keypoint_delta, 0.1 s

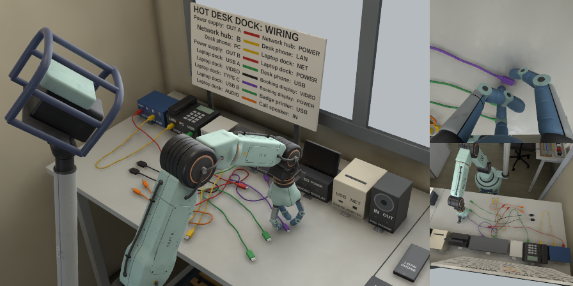R 129 1161 1210, 1 100 -1, 33 -2 -94, 36, tips 0 29 102, 21 13 146, -21 13 146. Base. Camera 1179, -4 58 81, 100 7 0

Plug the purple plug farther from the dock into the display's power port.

R501492492490499499512499499t500500499i500500500m500501500 B500500500
